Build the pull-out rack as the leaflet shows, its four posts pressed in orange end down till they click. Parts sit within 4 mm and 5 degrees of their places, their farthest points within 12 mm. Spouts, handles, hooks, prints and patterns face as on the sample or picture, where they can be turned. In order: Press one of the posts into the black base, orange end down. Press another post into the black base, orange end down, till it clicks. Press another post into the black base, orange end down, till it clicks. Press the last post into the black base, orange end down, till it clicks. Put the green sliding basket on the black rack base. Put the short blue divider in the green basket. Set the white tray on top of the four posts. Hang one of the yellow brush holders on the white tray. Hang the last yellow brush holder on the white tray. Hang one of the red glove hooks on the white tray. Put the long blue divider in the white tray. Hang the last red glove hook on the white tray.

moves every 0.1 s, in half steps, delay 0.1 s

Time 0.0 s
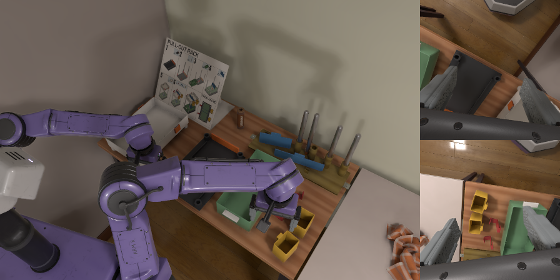C550 R532711350500600500405500531094e451641335 L442725401500600500405500531094e358666400

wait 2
R497508502498500504500
R493518505496498508500e518496495
R490532510492494513500e531494489
R486542512488492518500e545490481
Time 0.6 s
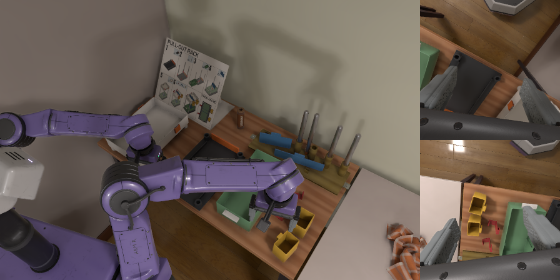C550 R531713350497600499405498531094e452641336 L442725401500600500405500531094e358666400

R481552518486488522500e557492478
R475558527485486525500e570494472
R469560536485482525500e580496465
R464556546487476523500e590500458
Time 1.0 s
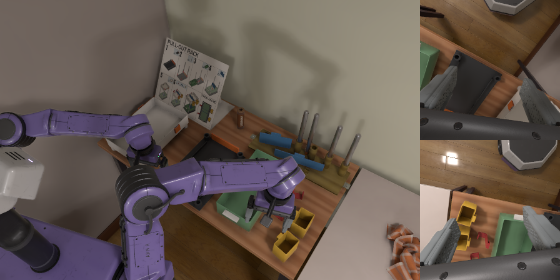C550 R528722353485598489404488524094e461640332 L442725401500600500405500531094e358666400

R460550559490472521500e598506452
R457538573497468517500e604514446
R456522585505468511500e608524441
R458502599515470504500e610532437
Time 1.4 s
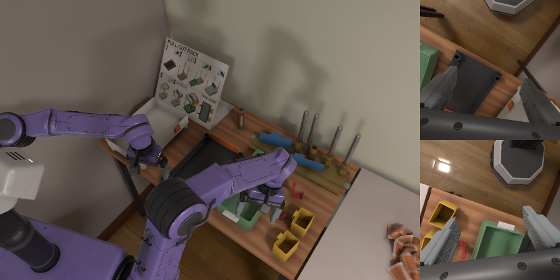C550 R521731364476595480403477509094e477641325 L442725401500600500405500531094e358666400

R457482604521480498500e607544437
R457466604522494493500e604554444
R460460590518514488500e592560454
R462462569512530485500e578558469
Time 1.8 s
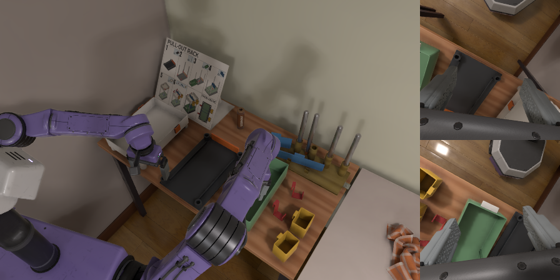C550 R513728382479597487402478496094e496647314 L442725401500600500405500531094e358666400

R468472549504544485500e561552480
R474480532499552484500e549546491
R479488522497558485500e539542497
R484492516497558485500e533538499
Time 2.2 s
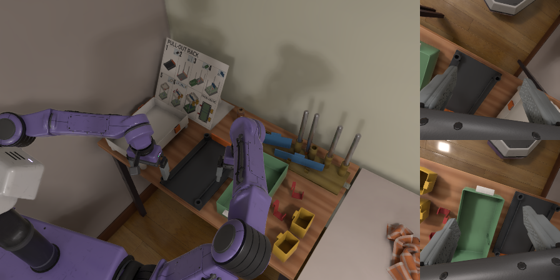C550 R508723390487599494403488520094e507657310 L442725401500600500405500531094e358666400

R488494511498558487500e529534500
R491492508498554487500e524530500
R495492506499550488500e520526501
R497492507502544489500e517524500
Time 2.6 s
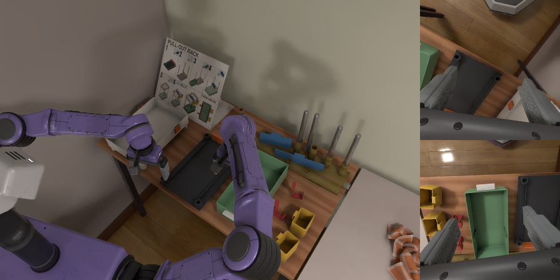C550 R506722392493600496413495549094e513663310 L442725401500600500405500531094e358666400

R500492507503540491500e514520500
R501492504504534492500e512518499
R501494504504526495500e509514499
R501494502502518496500
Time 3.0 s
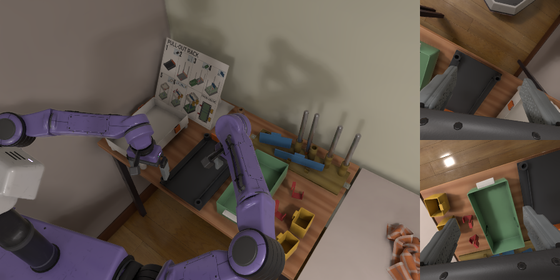C550 R506720393499600499429500570094e515666310 L442725401500600500405500531094e358666400

hold
hold
R498500501
hold
hold
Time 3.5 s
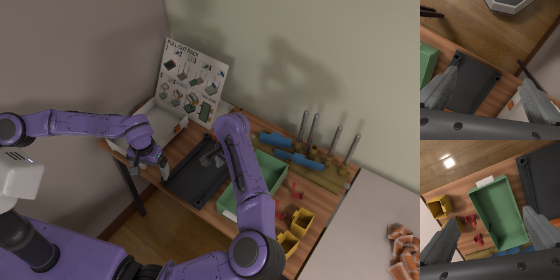C550 R506720394500600500433500574094e515667310 L442725401500600500405500531094e358666400

hold
B500500498
B500500489
B500500474
R502500496 B500500457
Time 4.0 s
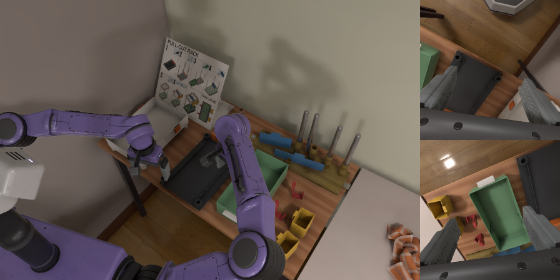C550 R507720392500600500434500575094e515667309 L443725400500600500406500533094e358666400

L504500495 B500500443
B500500433
B500500426
R500498497500502500500 L500498500 B500500422
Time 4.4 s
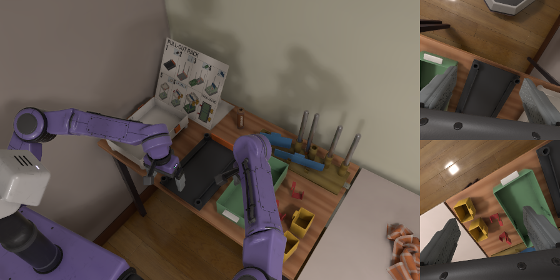C550 R520720372500600500447500585094e515667291 L457725390500600500412500547094e372666404

B500500421
B500500424
R500500500 B500500430
B500500440
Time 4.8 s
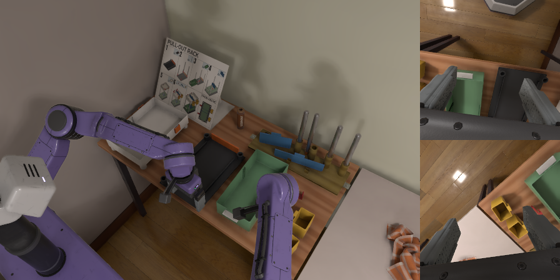C550 R531720342500600500467500595094e508667265 L474725374500600500424500565094e393666406

B500500453
R498498503 B500500469
R497498505 L498500504 B500500485
R497500505500498500500 L497500505 B505500496
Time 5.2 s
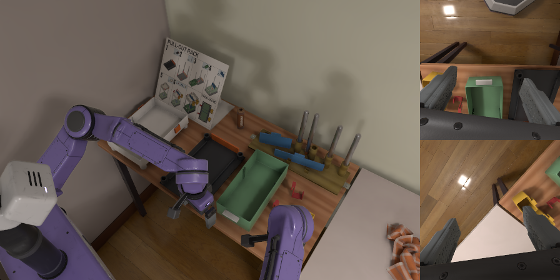C550 R534720325500600500479500598094e501667249 L481725364500600500433500574094e407666404

R497500505e504506500 B516500501
B530500500
L506504505 B544500499
B555500499
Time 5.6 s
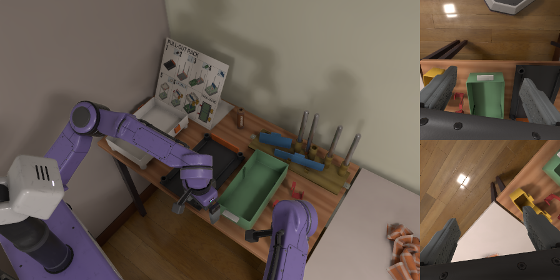C550 R537719329500600501478500598094e505667252 L484724367501600500433500574094e412666408

B563500499
B567500498
B568500498
B566500498
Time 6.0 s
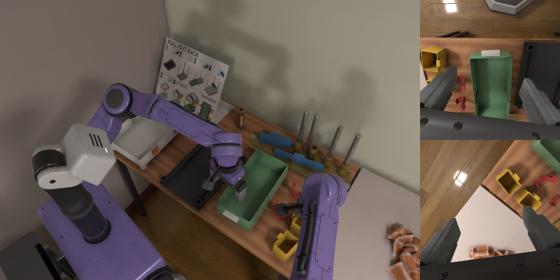C550 R558720347500600500479500598094e523668268 L505725386500600500433500574094e429666424

B561500498
B553500498
B542500499
B528500500
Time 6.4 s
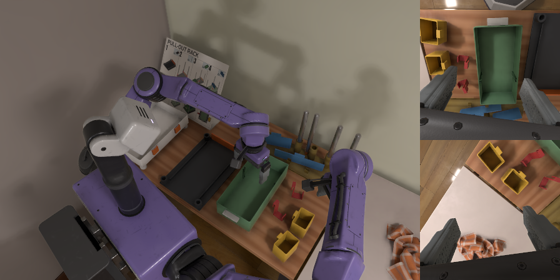C550 R576720363499600500479500598094e541668284 L524725401500600500433500574094e448666441

B514500500
R494496495 B503500506
B499500518
R496498498 B499500536
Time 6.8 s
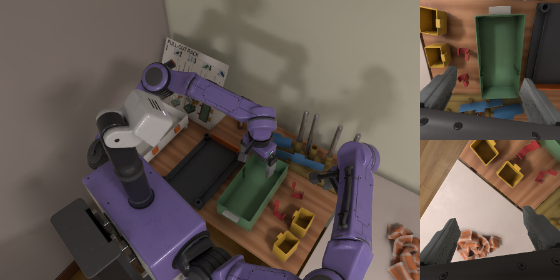C550 R579720367500600500478500598094e546668289 L527725405500600500433500574094e454666446

R499500506 B500500552
L500502509 B500500564
B500500573
R497498501 B500500577
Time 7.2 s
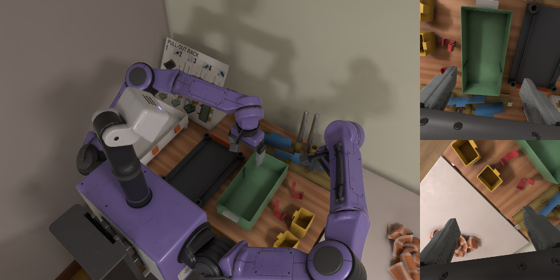C550 R575720388499600500465500593094e553667303 L518725418500600500423500563094e441666447

L497498498 B500500578
B500500575
B500500569
B500500559
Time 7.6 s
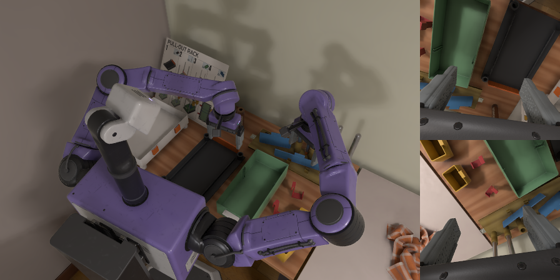C550 R565720413500600500448500585094e560667329 L503725431500600500412500548094e420666446

B500500545
B500500529
R502498496 L502500496 B500500513
R504500495 L505500496
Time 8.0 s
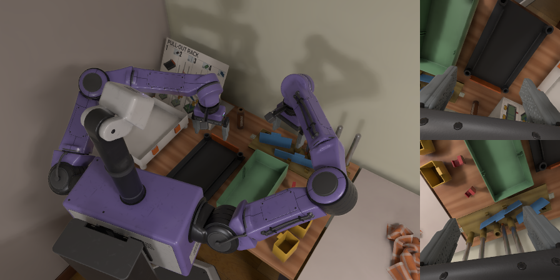C550 R555720430500600500436500577094e561667346 L490725440500600500406500535094e407666443

hold
hold
hold
hold
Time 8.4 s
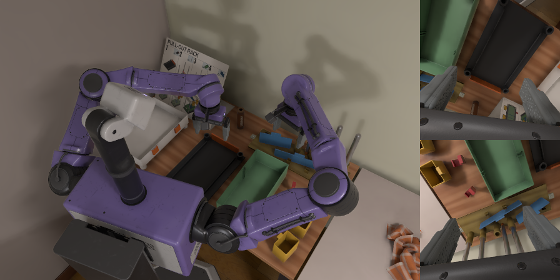C550 R555720430500600500436500577094e561668346 L491725440500600500406500535094e407666443

R506502511500504500460 L490490503498496497500
R516506525500510500460 L479478505495492494500
R534510552500518500460 L458458511490484487500
R547514577500526500479 L439440518487476482500
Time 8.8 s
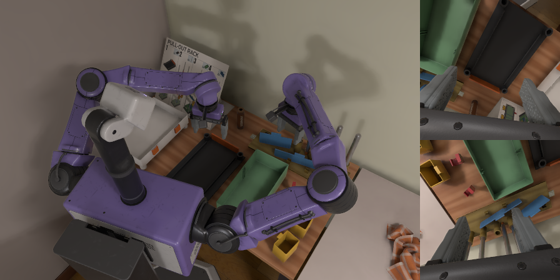C550 R557720432499600500439500579054e561667348 L489723440502600499405503533094e405666443

R558518599500532500500e478498598 L422426523483470478500
R563520608500536497500e473510612 L416418525481468474500
R567520610500538497500e469522620 L416414525481468474500
R568522609502538499500e462534623 L416412525479468475500
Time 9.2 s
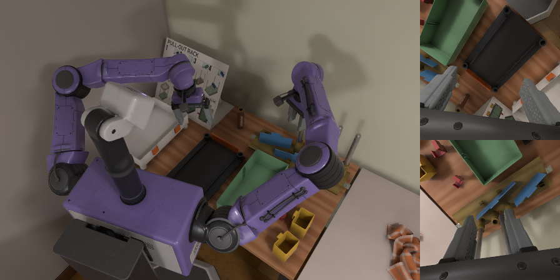C550 R567723449499600499455501589043e557666363 L476710444517598491403519515094e386665446

R566520603502536499500e457550624 L416412525479468475500
R559518593503532498500 L415412526479466475500
R544514572503524498500 L415412526481466474500
R529508549503516498500 L415410526481466474500
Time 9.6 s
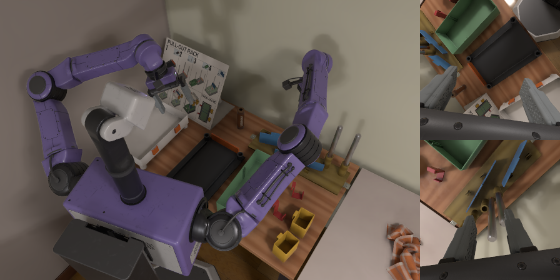C550 R578727466499600499474501597043e550674385 L462695448535593485406534493094e366668445

R515504524 L413410524481468474500
R507500510502504499500 L416410525479468475500
L416412525479468475500
L419414528481468474500
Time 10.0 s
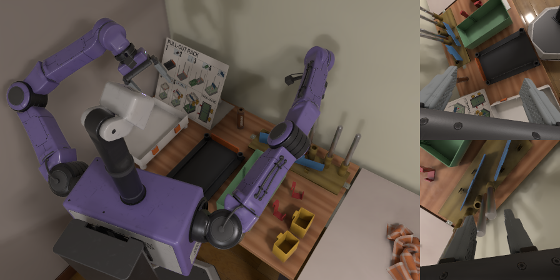C550 R580728470500600500479500598043e545681394 L447680453552584483416546470094e350673440

R500500500 L421416528482468476500
L427424526485472479500
L444442519488478484500
L464462512492486489500
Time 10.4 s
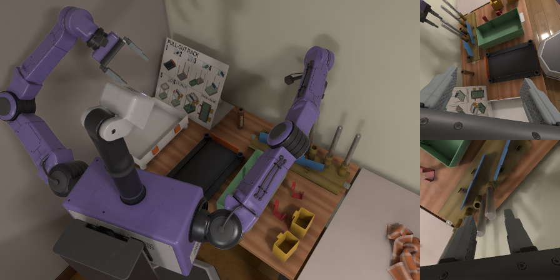C550 R580728470500600500480500598043e545681394 L433665458566574486431553451094e340677435

L484480505
L494492502
hold
hold
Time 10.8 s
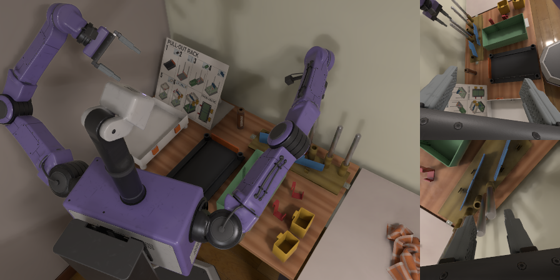C550 R580728470500600500480500598043e545681394 L430662459569571487435554446094e338678433

R500504500
R500512500
R501526502
R503538500
R503552500
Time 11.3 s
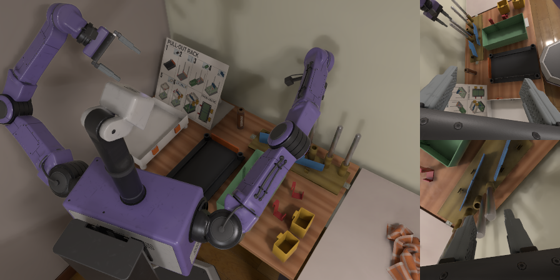C550 R580729470500600500480500598043e546681394 L430662459569571487435554446094e338678433

R503562500
R500572500
R500574500
R500572500
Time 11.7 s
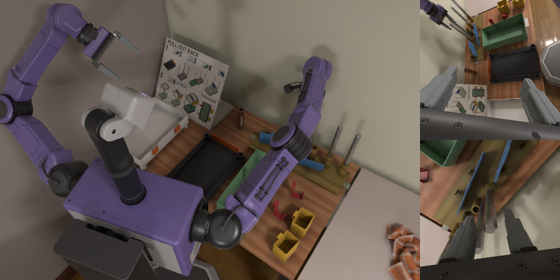C550 R581739471500600500480500598043e548683393 L430662459569571487435554446094e338678433

R500562500
R502546499
R502530499
R500516500
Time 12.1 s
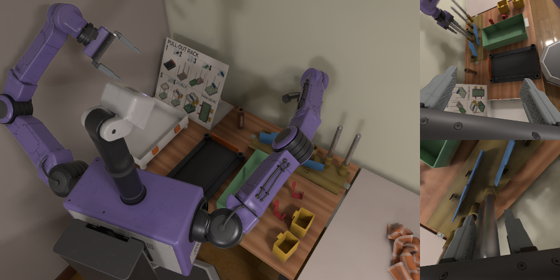C550 R581751471500600500480500598043e549686393 L430662459569571487435554446094e338678433

hold
hold
hold
R500498500499500498460
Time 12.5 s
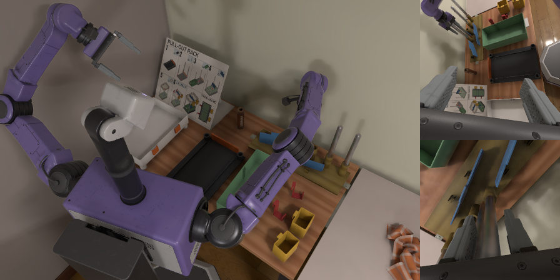C550 R581753471500600500480500598043e549687393 L430662459569571487435554446094e338678433

R500498500499500498460
R500498500500500500464
hold
hold
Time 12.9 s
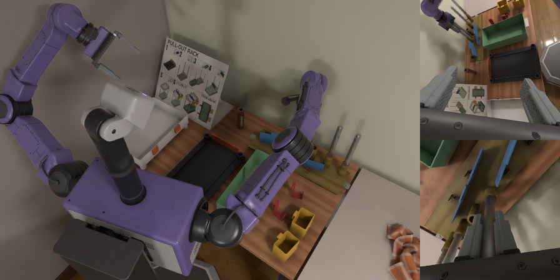C550 R581753471501600500480500598018e549687394 L430662459569571487435554446094e338678433

hold
R500494500
R500482500
R500460500
R499432498
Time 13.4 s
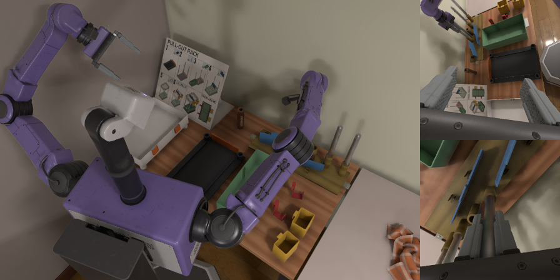C550 R581752471500600500480500598018e549687393 L430662459569571487435554446094e338678433

R499414498e492480499
R499406498e490482503
R500418500
R500440500
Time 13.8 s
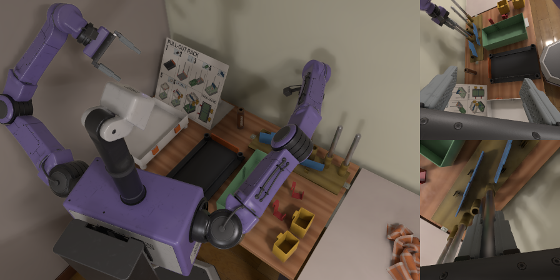C550 R581739471500600500480500598018e548683393 L430662459569571487435554446094e338678433

R500464500
R500484500
hold
hold
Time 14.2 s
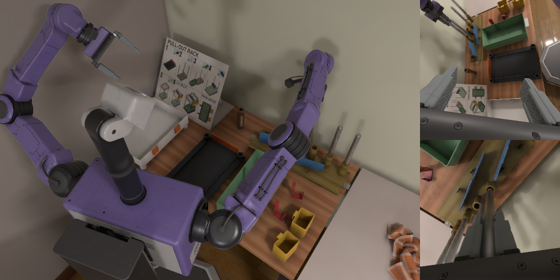C550 R581731471500600500480500598018e546682394 L430662459569571487435554446094e338678433

hold
R485496504
R465490506500502500500
R431478514
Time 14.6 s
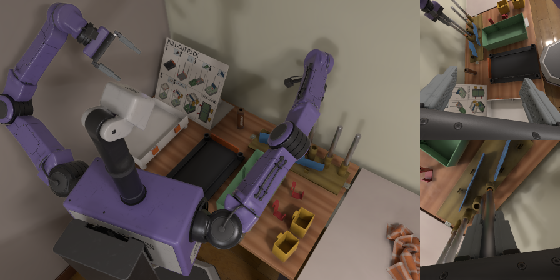C550 R580731471500600500480500598018e546682394 L430662459569571487435554446094e338678433

R403472517500504500500
R381470524
R371474524e468458501
R367482526500502500500e466468508
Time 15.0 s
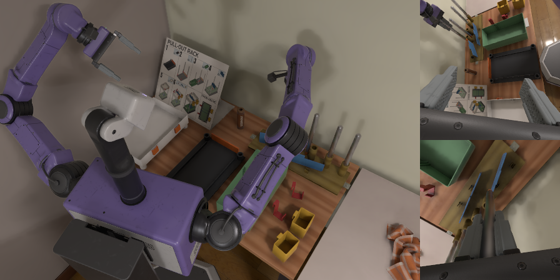C550 R566727474501600500481500598018e543675393 L430662459569571487435554446094e338678433

R367492526
R366504527
R366512527
R365518526498502501500
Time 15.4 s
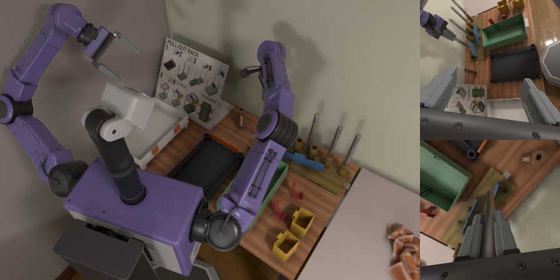C550 R540725479501600500482500598018e536669394 L430662459569571487435554446094e338678433

R366522527e444502532
R364524529500502500500e441508534
R365526530501502502500e437514536
R367524532501504502500e429518538
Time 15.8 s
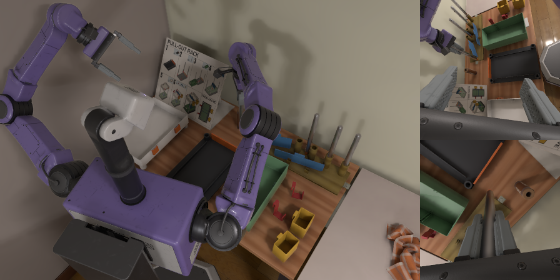C550 R519729483501600499483501599018e526669400 L430662459569571487435554446094e338678433

R368526533501506502500e423528540
R374526531502506499500e420534540
R383530530502506499500
R408534524
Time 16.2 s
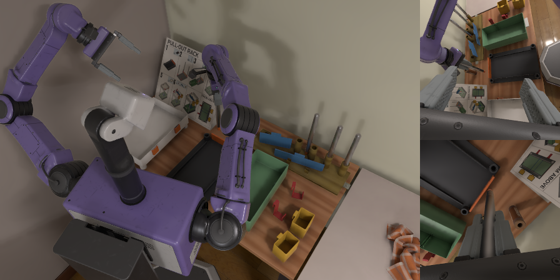C550 R494734489501600500487501599018e513673407 L430662459569571487435554446094e338678433

R433538517
R463540510500502500500
R484538505
R497530502
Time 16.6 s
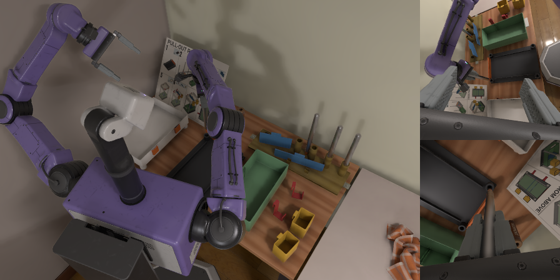C550 R482740492501600500488501599018e503680411 L430662459569571487435554446094e338678433

R500522500
R502510499
hold
hold
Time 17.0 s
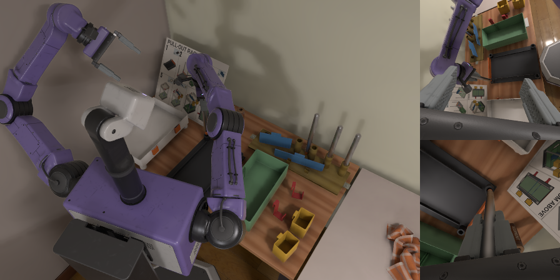C550 R482744492501600500489500599018e503682412 L430662459569571487435554446094e338678433

hold
R502502499
R500504497501498502500
R500512497
R500516497
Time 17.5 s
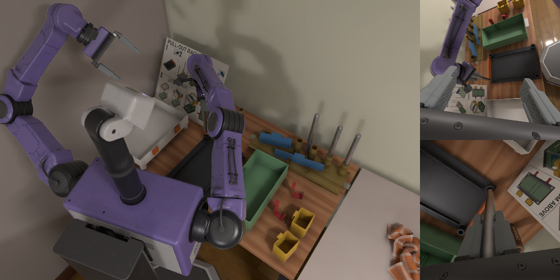C550 R482745492501600500488500599018e503681411 L430662459569571487435554446094e338678433

R500524497
R499526498
R500528500
R500528500
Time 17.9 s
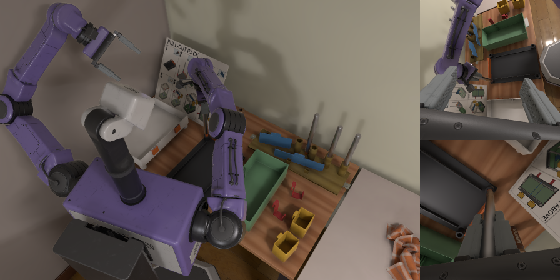C550 R482749492500600500488500599018e504681411 L430662459569571487435554446094e338678433

R500530500
R499528498
R499526498
R500528500
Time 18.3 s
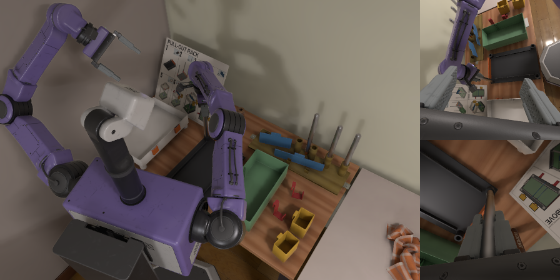C550 R482752492500600500488500599018e504683412 L430662458569571487435554447094e338678433

R500530500
hold
hold
R500520500
R500510500
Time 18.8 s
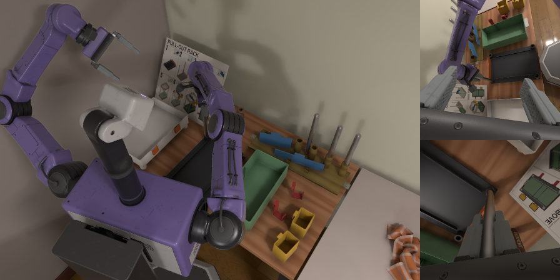C550 R482752492501600500488500599018e504684412 L430662458569571487435554447094e337678433

R500500500
R500492500
R500490500
hold
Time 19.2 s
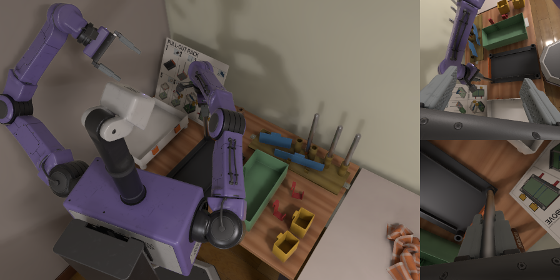C550 R482752492501600500488500599018e504683412 L430662459569571487435554446094e338678433

hold
R500494497
hold
hold
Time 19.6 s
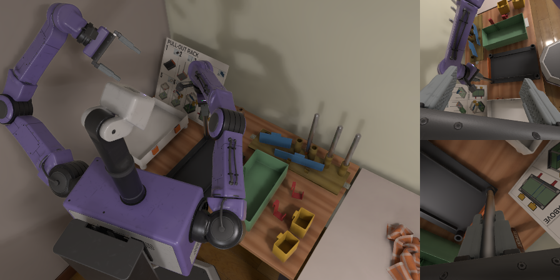C550 R482751492501600501488499599018e504682412 L430662459569571487435554447094e338678433

R500500497
R500502497
R500504497
R499504498
hold
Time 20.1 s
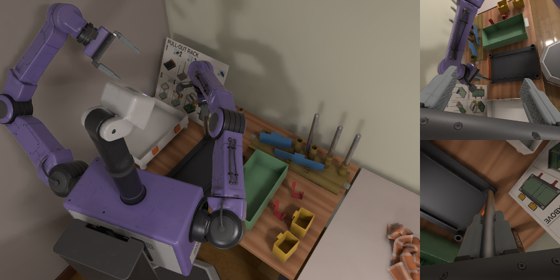C550 R482752492500600501488499599018e504682412 L430662459569571487435554446094e338678433

R499502498500500500525
hold
hold
hold
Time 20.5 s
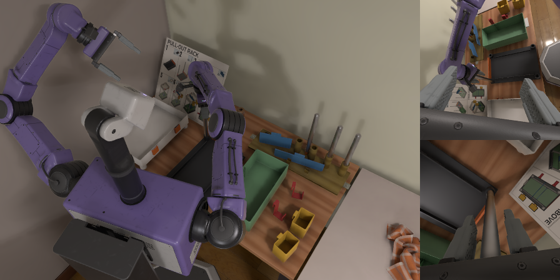C550 R482752492500600500488500599043e504682412 L430662459569571487435554446094e338678433

R500498500
R500488500e506502501
R500474500
R502448499
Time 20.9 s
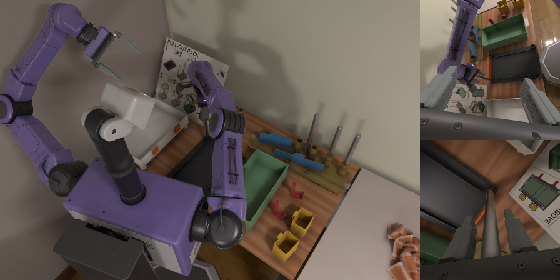C550 R482751492501600500488500599043e504682412 L430662459569571487435554446094e338678433

R502424499
R503406498
R509404496500498500500
R528418491499494498500
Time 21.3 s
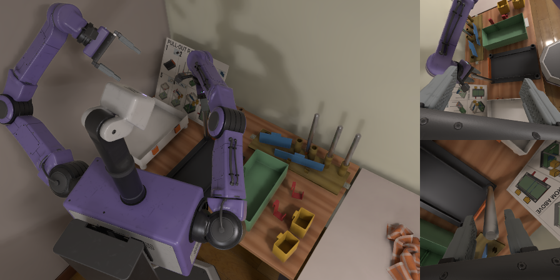C550 R483738492500600501488499599043e504679410 L430662459569571487435554446094e338678433

R552436486499492498500
R583460481500486497500
R607478473502484496500e577456466
R622492469502480496500e589462462
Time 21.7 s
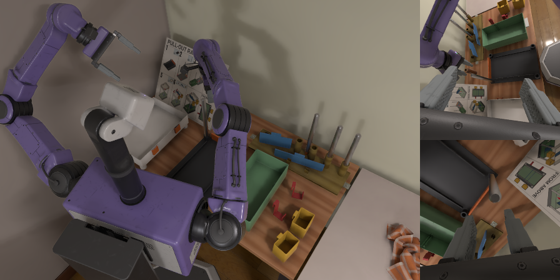C550 R490728490501600501484500599043e507673407 L430662459569571487435554446094e338678433

R627498466501480494500e589472459
R627500466501478494500
R629500466501478494500
R629500466501478494500
